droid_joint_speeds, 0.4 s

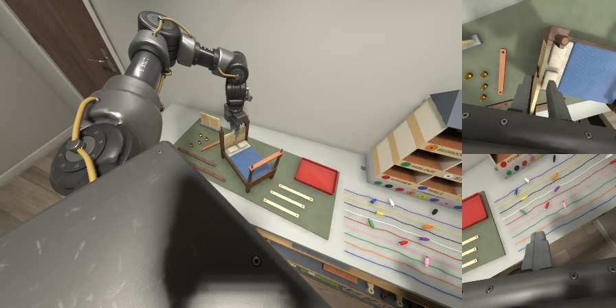R joints 117 55 -126 138 -58 -33 -20, 488 -320 1095, 57 6 -82, 9 -100 -1, 0. L joints 101 54 -123 96 -66 4 -61, 500 442 980, 0 0 -100, -22 -98 0, 25. Torso joints 844. Base. Head 46 53. Camera 102 54 1532, 42 43 -80, 72 -69 0

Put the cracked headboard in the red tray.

[0.00, 0.00, 0.00, 0.00, 0.00, 0.00, 0.00, 1.00, -0.06, -0.02, 0.00, -0.04, 0.04, -0.02, -0.02, 1.00, 0.000, 0.000, 0.000, 0.000, 0.00, 0.00]
